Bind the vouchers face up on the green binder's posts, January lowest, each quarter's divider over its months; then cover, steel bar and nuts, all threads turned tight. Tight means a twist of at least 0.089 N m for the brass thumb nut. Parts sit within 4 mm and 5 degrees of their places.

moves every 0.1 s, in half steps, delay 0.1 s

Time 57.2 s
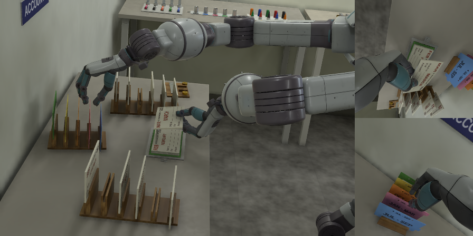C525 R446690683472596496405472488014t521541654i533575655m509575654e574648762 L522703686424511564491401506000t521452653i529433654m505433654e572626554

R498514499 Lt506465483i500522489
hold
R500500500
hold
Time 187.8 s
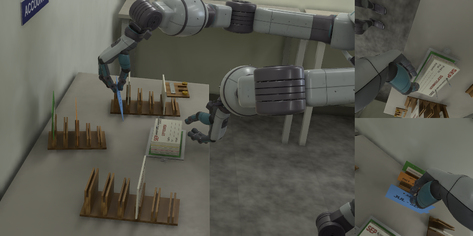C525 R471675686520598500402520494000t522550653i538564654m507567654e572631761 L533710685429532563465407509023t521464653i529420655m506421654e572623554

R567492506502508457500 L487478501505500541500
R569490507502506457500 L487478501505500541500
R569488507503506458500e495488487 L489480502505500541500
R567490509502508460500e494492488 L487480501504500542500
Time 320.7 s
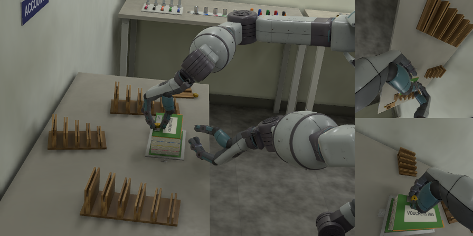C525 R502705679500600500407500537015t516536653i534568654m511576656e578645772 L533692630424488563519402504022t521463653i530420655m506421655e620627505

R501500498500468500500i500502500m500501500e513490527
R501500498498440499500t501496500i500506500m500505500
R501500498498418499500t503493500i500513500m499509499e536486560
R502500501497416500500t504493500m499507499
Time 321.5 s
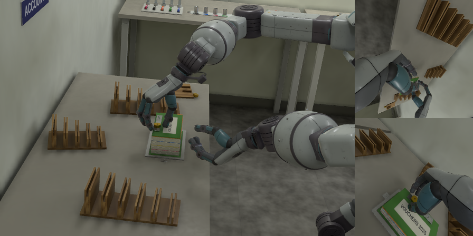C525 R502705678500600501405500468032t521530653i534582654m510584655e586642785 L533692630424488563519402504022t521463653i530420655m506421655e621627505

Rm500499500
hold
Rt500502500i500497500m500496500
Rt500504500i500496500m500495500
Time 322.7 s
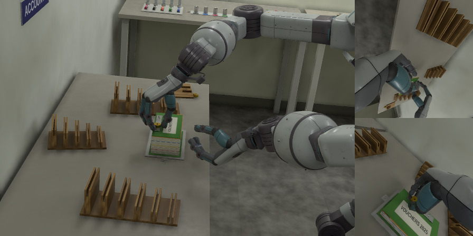C525 R502705678500600500401500483020t521533653i534571655m509575655e584642783 L533692630424488563519402504022t521463653i530420655m506421655e620627505

R500500500502542501500i500495500e483500476
R499502502503562500500i500495500
R500500500503570500500t500505499i499498499m500498499
R500502500501566498500t501517496i498494497m499492497e468506445
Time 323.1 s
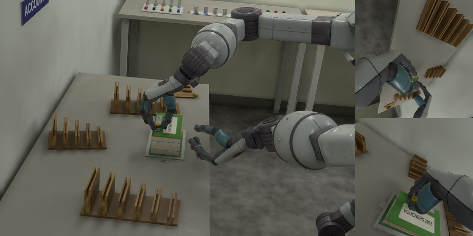C525 R502705678500600499402500520017t521534653i534566655m509576654e580644776 L533692630424488563519402504022t521463653i530420655m506421655e621627505

R500500500502546501500t503528492i497490495m499487494
R500500500502522501500t503528491i497488495m499484493
R500500503503506500500t503527491m499483493
Rt501520493i499493497m499485494
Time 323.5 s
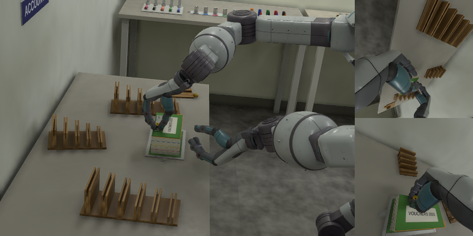C525 R502705678500600500408500539008t523541652i532563653m510575654e577644771 L533692630424488563519402504022t521463653i530420655m506421655e621627505

Rt500520493m498485494
Rt500516495i499494498m499488495
R502500504t500506499i499498500m500496499
R503500507500498500500t500499500i499501500m501500500
R504500508500494500500m500501500
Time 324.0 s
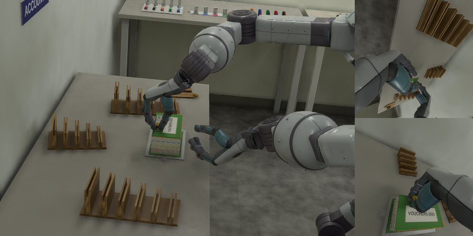C525 R502705678500600500408500539011t523539653i533564654m510576655e577644771 L533692630424488563519402504022t521463653i530420655m506421655e621627505

R506502509500490500500i499501499
R506500509500480500500t500500499m500501499
R503500510500466500500t499497499i500502499m500502499
R501500508500440500500t499492500i500508500m500506499e530490551
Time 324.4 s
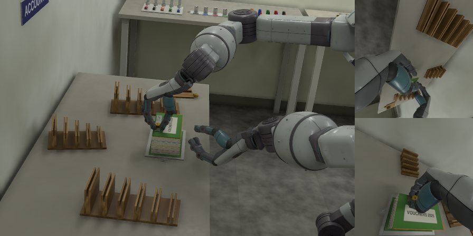C525 R502705679499600500404499526015t524538652i533568654m510578655e579644775 L533692630424488563519402504022t521463653i530420655m506421655e621627505

R500500507498418499500t498491501i500515500m499506500
R498500506498416499500t498494501i500517500m499503500e537486558
R498500503497430500500t499499501i500512501
R497498500497458500500t499503500i500503501
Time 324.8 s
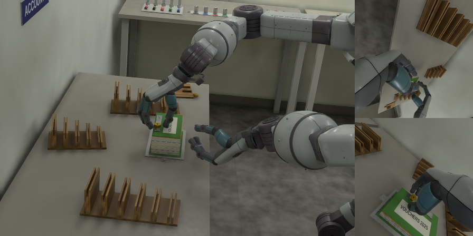C525 R502705680500600501403500475034t522530653i533585654m509583654e585641785 L533692631424488563519402504022t521463653i530420655m506421655e620627505

R498498499i500498501
hold
Ri501498500
hold
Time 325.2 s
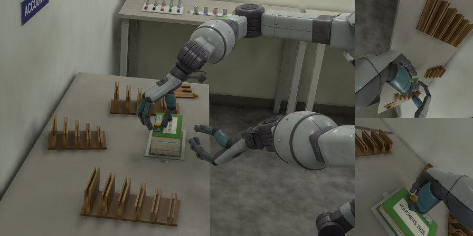C525 R502705679500600500405500468030t521533653i533583655m509583654e586641786 L533692630424488563519402504022t521463653i530420655m506421655e621627505

Rt500502500i500497500m500497500
R500500500500502500500t500503500i500495500m500495500
Rt500503500
R500500500500502500500t500503500i500495500m500495500
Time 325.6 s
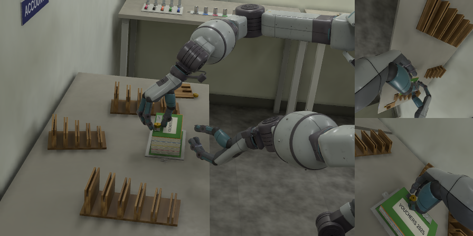C525 R502705680500600500405500469024t521535653i534579655m509579654e586642786 L533692630424488563519402504022t521463653i530420655m506421655e621627505

R500500500500504500500t500499500i500495500m500495500
R500500500500506500500t500498500i500495500m500495500
R500500500500512500500i500495500m500495500
R500500500500522500500i500495500m500495500
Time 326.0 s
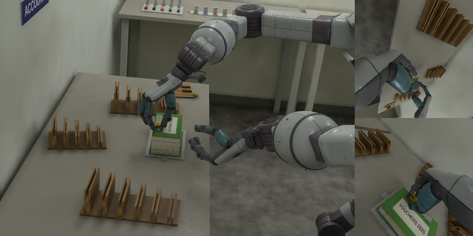C525 R502705680500600500404500473019t521534653i534574655m509573654e586642785 L533692630424488563519402504022t521463653i530420655m506421655e621627505

R501500498500528500500i500497500m500495500e489496485
R503500500500530500500i500500499m500498500
R503500500502540501500t501508499i499496498m500497498
R504502501503562500500t502518496i498491497m499492496
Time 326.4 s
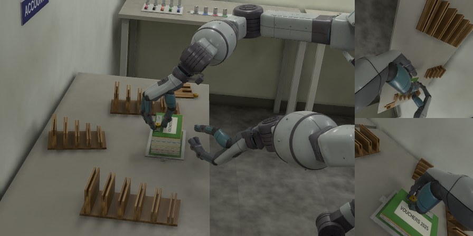C525 R502705680500600499400500495017t521535653i534572654m509571655e584642782 L533692630424488563519402504022t521463653i530420655m506421655e620627505

R504502498501572498500t503528491i497486495m499487493e467510447
R503500500501566498500t504529490i497484494m499485493
R503500500503546500500t505527490m499484492
R504502501503524500500i497487495m498482491
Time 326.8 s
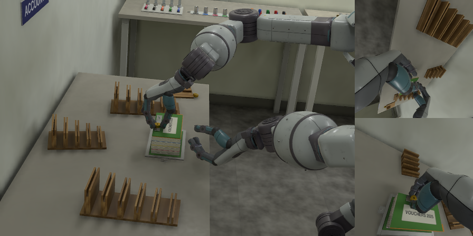C525 R502705679499600499407500536012t517538652i534569654m510574656e579644773 L533692630424488563519402504022t521463653i530420655m506421655e621627505

R503502502t508527490
Rt510526491m497480490
hold
Rt508520494i497491497m497485493
R503500502t502507498i499497499m499495498
R503498502500500497500t499500500i501500500m501500500
R503498502500496497500t500499500i501500500m501500500
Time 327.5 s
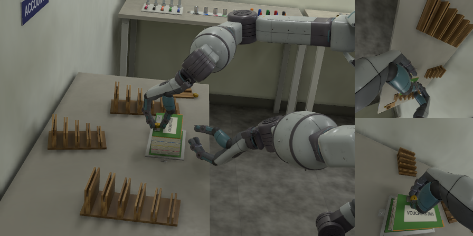C525 R502705679499600500408499539014t517538652i534570654m510575656e578644772 L533692630424488563519402504022t521463653i530420655m506421655e621627505

R503496502501490498500t500499500i500500499m500501500
R502496501500480500500i499500499
R500498503500468500500t500497500i499502499m500503499e515488528
R500500503498440499500t501494500i500508499m500508498
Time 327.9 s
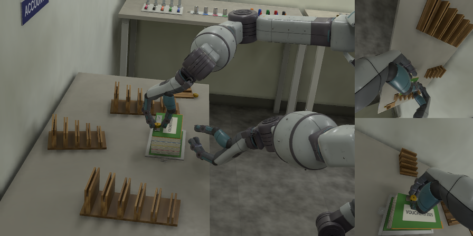C525 R502704679499600500405499530017t517537652i535572654m510576656e580644775 L533692630424488563519402504022t521463653i530420655m506421655e621627505

R499498502498416499500t503493501i500512500m499509499e537484561
R498500503498416499500t503496501i499510501m499505500
R498498503497432500500t503500501i499504501m499500500
R497500500497460500500
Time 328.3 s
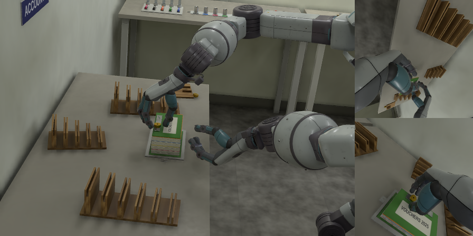C525 R502704680500600501402501480033t519530653i534584654m510585655e585641785 L533691630424488563519402504022t521463653i530420655m506421655e621627505

R498498499497482500500t501503500
Rt501502500
hold
hold
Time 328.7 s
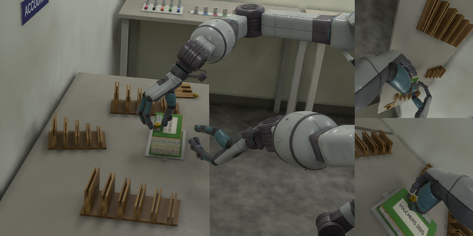C525 R502704679500600500405500468029t521533653i534583655m509583655e586641786 L533692630424488563519402504022t521463653i530420655m506421655e621627505

R499502502500502500500t500503500i500496500m500496500
Rt500505500i500495500m500495500
R500502500500502500500i500495500m500495500
R500500500500504500500t500499500i500495500m500495500
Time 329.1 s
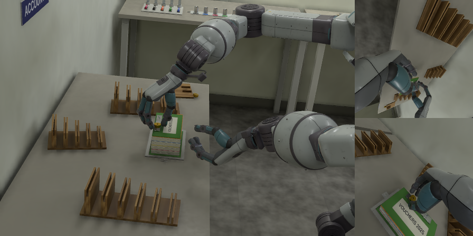C525 R502704680500600500405500469023t521536653i534579655m509579655e586642786 L533692630424488563519402504022t521463653i530420655m506421655e621627505

R500500500500506500500t500499500i500495500m500495500
R500500500500508500500i500495500m500495500
R500500500500516500500i500494500m500494500e495494494
R500500500500524500500i500494500m500494500
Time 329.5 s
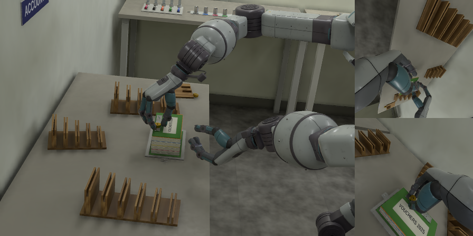C525 R502704680500600500404500473018t521535653i534574655m509574655e586642785 L533692630424488563519402504022t521463653i530420655m506421655e621627505

R501500498502530501500t500502499i499499499m500499499
R503500500500534500500t502514497i498495498m499495497
R503500500500552500500t503525493i497490496m498490494
R503500500501568498500t504531489i497485494m498484492e467504449
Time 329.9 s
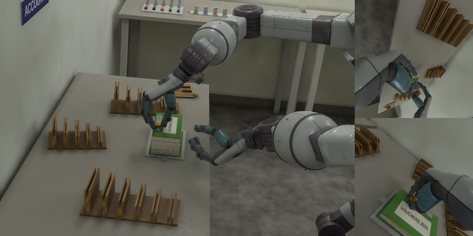C525 R502704680500600499400500495014t521537653i534572655m509573655e583643781 L533692630424488563519402504022t521463653i530420655m506421655e620627505

R503500500503570500500
R501500498503558500500t507529490i497483494m499484493
R502500501503536500500t509528490i497484494m499483492
Rm499481491
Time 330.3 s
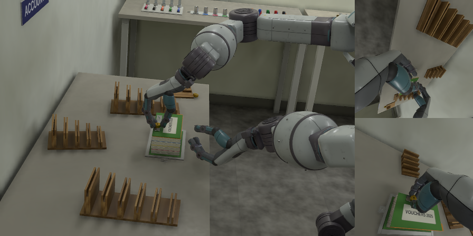C525 R502704679500600499407500537011t516540652i534569654m508574655e578644772 L533692630424488563519402504022t521463653i530420655m506421655e621627505

hold
hold
hold
R500502503500508500500t511527490
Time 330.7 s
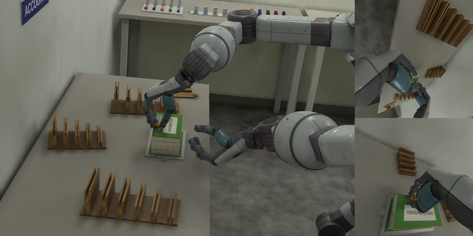C525 R503704679500600500408500540009t516541652i535569654m507572655e578644772 L533692630424488563519402504022t521463653i530420655m506421655e621627505

R500502503500520500500
R500502503500540500500e483502466
R500502503501554498500
R499502502503554500500t512527491i495483493m501485493
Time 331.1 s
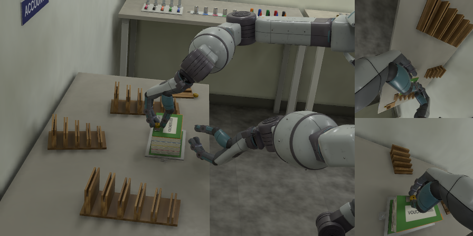C525 R503704680500600499420500560008t516541652i535570655m507570654e575645766 L533691630424488563519402504022t521463653i530420655m506421655e620627505

R500502500503544500500
R500502500503526500500
Rt516527490i496484493m499484491
hold
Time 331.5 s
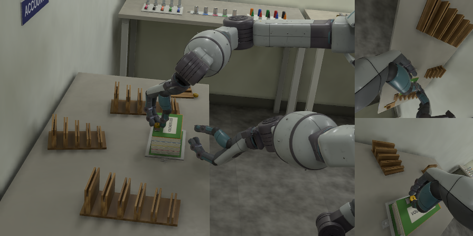C525 R502704680500600500434500575009t514541652i534570655m508570654e573647760 L533692630424488563519402504022t521463653i530420655m506421655e620627505

R501504498500500500500
Rt517528490i495481492m500489495
Rt508514496i497490496m500495498
R497504498500502500500t499500500i500499500m500501500
Rt499499500i501500500m500502500
